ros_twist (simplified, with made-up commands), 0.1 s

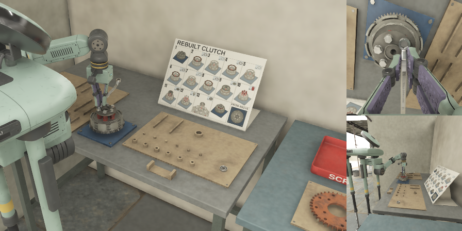R 547 117 125, 1 5 -100, -39 92 4, 10. Base. Camera -301 -855 856, 68 50 -53, 61 -79 3

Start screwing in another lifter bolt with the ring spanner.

twist: {linear: {x: 0.000, y: -0.040, z: 0.000}, angular: {x: 0.00, y: 0.04, z: -1.96}}
gripper: {position: 0.000}
cmd_vel: {linear: {x: 0.000, y: 0.000}, angular: {z: 0.00}}
